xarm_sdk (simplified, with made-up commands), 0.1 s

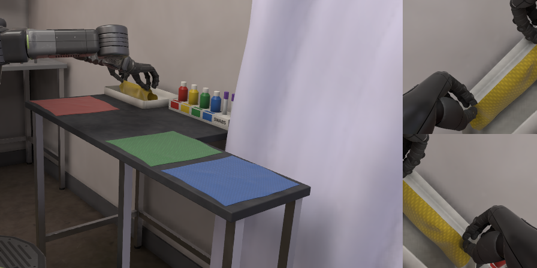R 678 -89 74, 46 0 -89, 87 20 45, 3, tips 15 44 122, 21 57 125, 5 67 124, -12 59 121, -27 61 110. L 678 97 73, 46 0 -89, -87 20 -45, 1, tips 15 -43 123, 21 -56 126, 4 -63 124, -12 -54 122, -28 -56 110. Base. Camera -402 -1633 445, 64 71 -28, 76 -65 7
right.set_servo_cartesian([678.4, -88.9, 73.6, 153.2, 5.4, 100.3])
right.set_gripper_position(26)
right.move_thumb(15.4, 44.0, 122.1)
right.move_index(21.3, 56.8, 125.2)
right.move_middle(4.6, 67.0, 124.1)
right.move_ring(-12.3, 58.9, 121.4)
right.move_little(-27.3, 60.9, 109.6)
left.set_servo_cartesian([678.2, 97.1, 73.2, -153.0, 5.4, -100.5])
left.set_gripper_position(11)
left.move_thumb(15.3, -43.0, 122.6)
left.move_index(20.5, -55.7, 126.0)
left.move_middle(4.3, -62.8, 123.8)
left.move_ring(-12.1, -54.5, 121.5)
left.move_little(-27.6, -56.1, 109.6)
base.move(0.0, 0.0, 0.0)

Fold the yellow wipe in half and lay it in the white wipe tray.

right.set_servo_cartesian([670.1, -88.4, 59.9, 155.6, 5.1, 100.8])
right.set_gripper_position(0)
right.move_thumb(16.4, 50.7, 119.5)
right.move_index(20.5, 50.0, 122.6)
right.move_middle(4.6, 66.9, 124.1)
right.move_ring(-12.3, 57.9, 121.4)
right.move_little(-27.3, 59.9, 109.6)
left.set_servo_cartesian([669.3, 97.1, 59.6, -155.5, 5.0, -100.7])
left.set_gripper_position(0)
left.move_thumb(16.1, -50.6, 119.4)
left.move_index(20.0, -45.3, 122.0)
left.move_middle(4.3, -63.2, 123.7)
left.move_ring(-12.1, -54.4, 121.5)
left.move_little(-27.5, -56.0, 109.6)
base.move(0.0, -0.2, 0.0)
